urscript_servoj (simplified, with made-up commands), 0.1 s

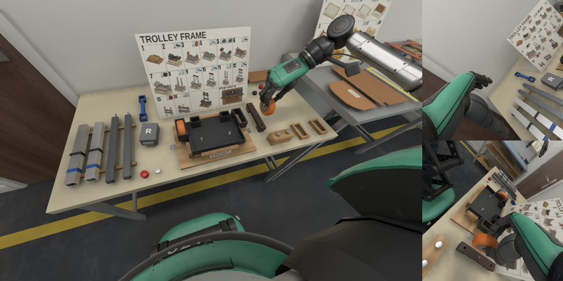R joints 49 79 -35 97 117 -83 -79, 453 -357 915, 9 0 -100, 1 100 0, 18, tips 15 31 124, 23 64 125, 6 64 125, -10 43 56, -22 42 51. L joints 14 67 28 123 85 -76 1, 467 329 1062, 23 -11 -97, -87 41 -26, 96, tips 15 12 123, 21 -106 124, 4 -106 125, -13 -107 122, -28 -104 102. Torso joints 207. Base. Head -17 47. Camera 146 -24 1242, 51 -20 -84, -29 -95 5
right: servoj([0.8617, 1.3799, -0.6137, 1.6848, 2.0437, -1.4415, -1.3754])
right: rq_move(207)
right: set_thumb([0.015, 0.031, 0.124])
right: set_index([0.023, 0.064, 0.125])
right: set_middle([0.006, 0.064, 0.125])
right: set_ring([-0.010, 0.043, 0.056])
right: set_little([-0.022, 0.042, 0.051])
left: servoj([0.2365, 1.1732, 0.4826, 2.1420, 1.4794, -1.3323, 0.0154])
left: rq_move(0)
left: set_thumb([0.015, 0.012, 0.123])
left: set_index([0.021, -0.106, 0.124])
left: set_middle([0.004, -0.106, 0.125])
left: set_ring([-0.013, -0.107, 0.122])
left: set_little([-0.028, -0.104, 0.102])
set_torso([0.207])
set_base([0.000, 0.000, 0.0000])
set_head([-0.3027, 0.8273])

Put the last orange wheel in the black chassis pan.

right: servoj([0.9749, 1.2258, -0.6593, 1.6918, 1.9527, -1.4894, -1.2071])
right: rq_move(247)
right: set_thumb([0.017, 0.056, 0.114])
right: set_index([0.022, 0.051, 0.121])
right: set_middle([0.005, 0.052, 0.120])
right: set_little([-0.021, 0.042, 0.051])
left: servoj([0.2327, 1.1689, 0.4833, 2.1424, 1.4771, -1.3320, 0.0133])
set_torso([0.208])
